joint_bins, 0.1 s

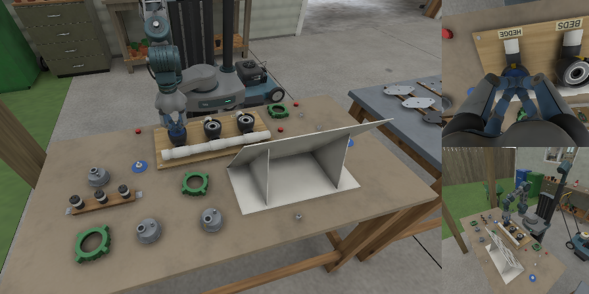R joints 68 -64 -8 135 0 53 -41, 370 -169 96, 0 0 -100, 79 61 0, 3, tips 0 -10 157, 12 0 157, 0 12 157, -10 0 157. Torso joints 584. Base. Camera 1035 -173 647, -67 18 -72, 27 96 -1

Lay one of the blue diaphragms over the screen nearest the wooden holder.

128 128 129 128 128 128 128 1 128 128 128 128 128 128 128 128 128 128 128 128 128 128 128 128
